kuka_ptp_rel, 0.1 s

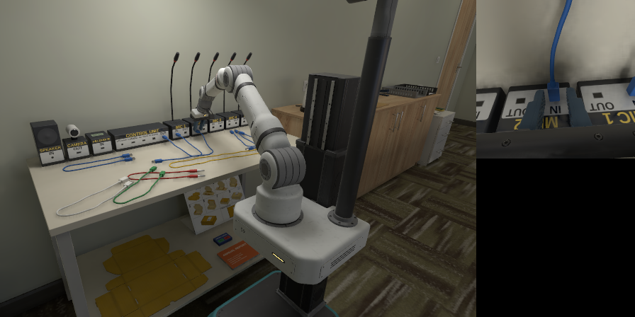R joints 105 52 61 10 42 -22, -121 -767 854, 1 -43 -90, 100 1 0, 28. Torso joints 385. Base. Camera 662 507 1301, -60 -70 -38, -77 63 3

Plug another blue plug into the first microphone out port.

PTP_REL {A1 -0.56, A2 -2.66, A3 3.89, A4 1.72, A5 -0.64, A6 -4.27}
GRIP(30.1)
